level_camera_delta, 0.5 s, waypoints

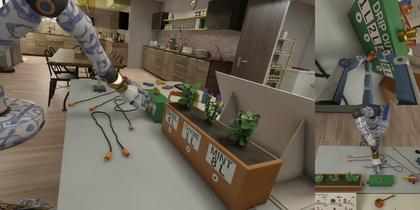R -38 319 865, 61 67 43, 77 -36 -53, 22, tips 0 -12 148, 27 16 147, -10 8 146. Base. Camera 376, 4 33 94, 99 -11 0

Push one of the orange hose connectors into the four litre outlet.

R510498498501501499486t500508496i500500500m506490495 B500500500
